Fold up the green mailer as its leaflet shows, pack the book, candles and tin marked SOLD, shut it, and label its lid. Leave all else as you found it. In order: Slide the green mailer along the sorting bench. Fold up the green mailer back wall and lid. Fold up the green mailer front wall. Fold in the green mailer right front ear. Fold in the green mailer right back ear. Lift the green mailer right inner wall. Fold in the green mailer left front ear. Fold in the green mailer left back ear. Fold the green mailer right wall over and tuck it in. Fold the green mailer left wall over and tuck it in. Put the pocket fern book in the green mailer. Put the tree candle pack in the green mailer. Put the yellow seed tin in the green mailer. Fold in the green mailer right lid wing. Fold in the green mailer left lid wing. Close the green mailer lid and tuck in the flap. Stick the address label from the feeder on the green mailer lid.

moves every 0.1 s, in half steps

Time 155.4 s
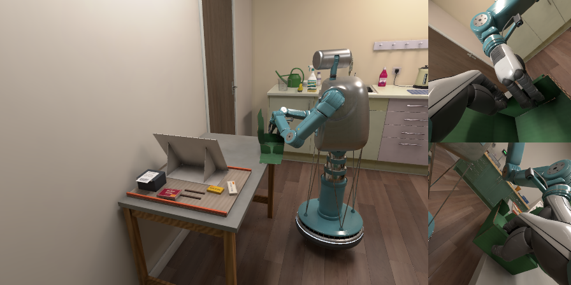C521 R614685720483597481467476408005t515538623i521557625m504559625e696654759 L599672722484596521496521402000t514458624i522450625m504452625e613650620

Ri500493497 Lt501493498m500500499
Rm500495498 Lt502492497m500501498
L500500500m500501498
Lt501499500i499503499m501500500
L500506500t501500500i499502499m500500501
L498512501
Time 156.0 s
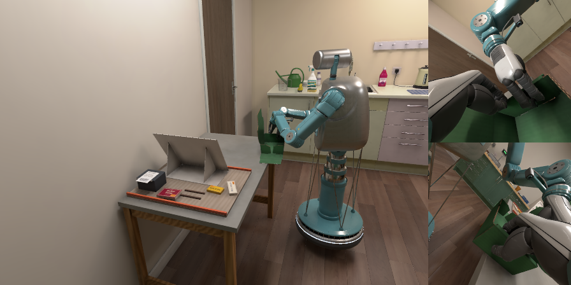C521 R614685720483597481467476409005t515538623i521557625m504559625e696654759 L599673722484596521496521402000t514458624i521449626m504450625e613649620

L498518501i500503499
L499522498
L498528496i500506498m500502499
L499534494
L498536492
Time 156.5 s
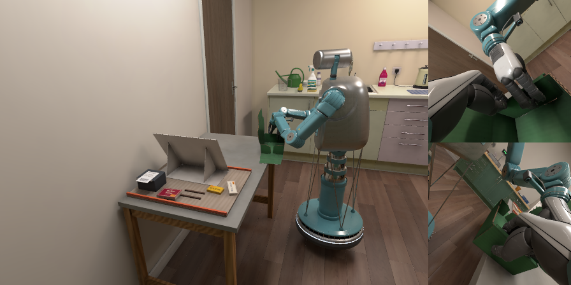C521 R614685720483597481467476408005t515538623i521557624m504559625e696654759 L599674723483596524495523403000t514458624i522450625m504451625e614650619

hold
Rt502507498
hold
Lt500499499
L498540492
L497544490
L498550488m500501500
L497554486i500504499
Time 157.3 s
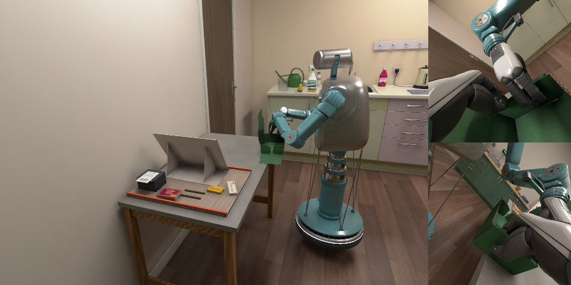C521 R614685720483597481467476408006t515537623i521557624m504559625e696654759 L599674723484595525495525403000t514459623i522450625m504452625e614650619

hold
hold
hold
L499528494494500501500
Rt503513496i499491497m500493497 L500504496497500499500
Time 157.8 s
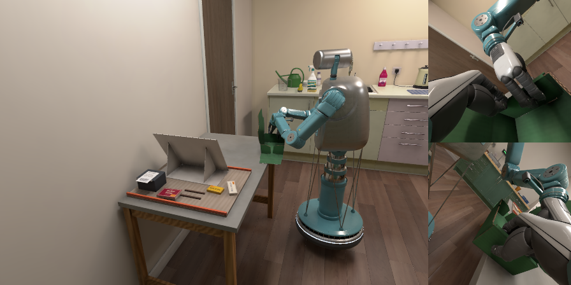C521 R614685720483597481467476408006t515537623i521557624m504559625e696654759 L599674722484595526495525403000t514459623i522450626m504452625e614650618

Rt503514495i499490496m500493496 L503480501496494500500
Rt503515495i499489496m500492496 L504460500496488500500
Ri499488495 L507456483501484493500i499500500m500499500
L506472456508484485500
R499502498498504501500 L504486436515484481500
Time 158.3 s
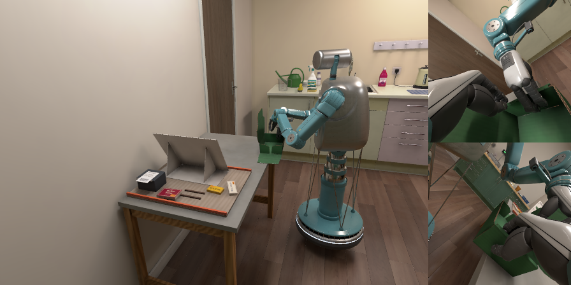C521 R614685720483597481467476408005t515538623i521557625m504559625e696654759 L600667720486596524505525403000t514460623i522451625m504452625e615652616

R499500498498510501500 L503492426518484479500
R502500499500512500500 L502494424520484478500i500501499
R500500500500512500500 L502494424520486478500
R499502498500510500500 L504494423519486476500
R499502498500508500500 L503494421519484476500
